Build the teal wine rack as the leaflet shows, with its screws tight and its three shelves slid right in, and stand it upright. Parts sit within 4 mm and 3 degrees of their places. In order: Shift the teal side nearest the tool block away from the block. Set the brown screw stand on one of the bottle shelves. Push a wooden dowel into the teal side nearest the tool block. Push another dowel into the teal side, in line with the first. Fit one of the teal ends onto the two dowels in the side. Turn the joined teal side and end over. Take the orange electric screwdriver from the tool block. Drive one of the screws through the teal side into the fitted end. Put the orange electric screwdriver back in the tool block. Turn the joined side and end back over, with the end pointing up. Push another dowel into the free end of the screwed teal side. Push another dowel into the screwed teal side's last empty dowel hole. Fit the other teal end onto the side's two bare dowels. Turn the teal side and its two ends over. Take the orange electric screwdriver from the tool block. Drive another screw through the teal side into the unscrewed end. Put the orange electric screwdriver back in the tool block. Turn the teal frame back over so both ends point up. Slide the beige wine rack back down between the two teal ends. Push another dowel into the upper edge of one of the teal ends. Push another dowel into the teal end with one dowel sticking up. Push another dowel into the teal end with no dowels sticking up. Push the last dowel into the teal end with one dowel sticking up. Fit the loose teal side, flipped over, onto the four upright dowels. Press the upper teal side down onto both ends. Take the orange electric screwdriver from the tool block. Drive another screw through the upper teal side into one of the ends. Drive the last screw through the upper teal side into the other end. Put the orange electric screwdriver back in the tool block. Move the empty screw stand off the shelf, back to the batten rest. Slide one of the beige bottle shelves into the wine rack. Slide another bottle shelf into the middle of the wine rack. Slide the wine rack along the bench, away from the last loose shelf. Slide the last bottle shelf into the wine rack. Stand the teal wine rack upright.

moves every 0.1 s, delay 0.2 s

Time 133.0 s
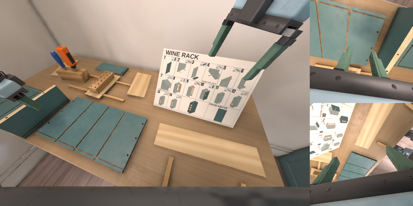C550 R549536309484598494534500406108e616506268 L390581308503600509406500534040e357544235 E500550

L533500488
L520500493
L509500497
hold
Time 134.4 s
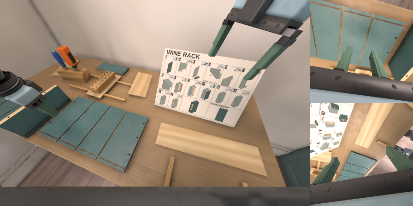C550 R549536309484598494534500406108e615505267 L405581302504600509406500534040e358544237 E500550

B493516499
B492519499
B491521499
B490522499
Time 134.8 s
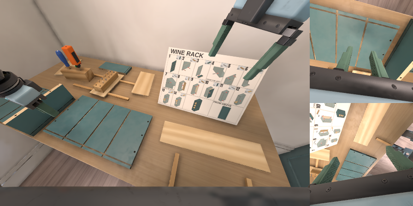C550 R549536309483598494534500406108e614505267 L405581302503600509406500534040e357544237 E500550

B489524498
B488526498
B488528498
B487530498
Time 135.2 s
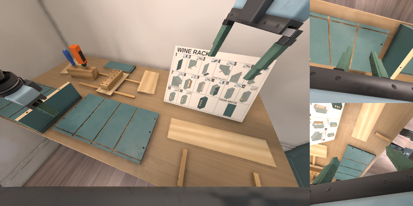C550 R549536309483598494534500406108e614505267 L405580302503600509406500534040e357544237 E500550

B486531498
B485532498
B485534498
B485535498
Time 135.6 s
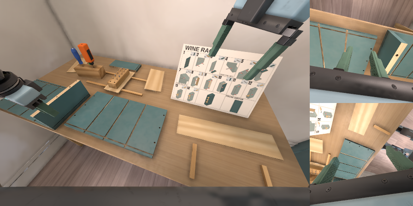C550 R549536309484598494534500406108e614505267 L405581302504600509406500534040e357544237 E500550

B484536498
B483537498
B483538497
B483539497
